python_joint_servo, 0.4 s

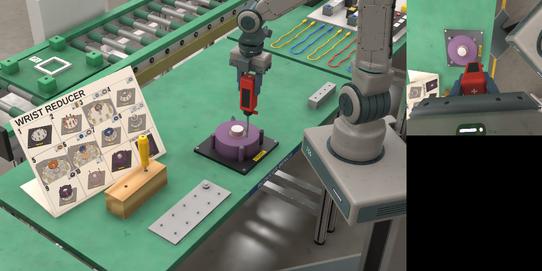R joints 83 -3 49 129 3 53 -82, 331 -180 265, 0 0 -100, -71 70 0, 42. Torso joints 601. Base. Camera 810 1182 1152, -20 -78 -59, -97 25 0
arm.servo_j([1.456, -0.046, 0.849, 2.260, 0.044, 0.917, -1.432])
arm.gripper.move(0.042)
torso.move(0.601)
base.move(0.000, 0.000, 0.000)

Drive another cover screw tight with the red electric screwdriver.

arm.servo_j([1.538, -0.088, 0.671, 2.305, 0.067, 0.911, -1.706])
arm.gripper.move(0.032)
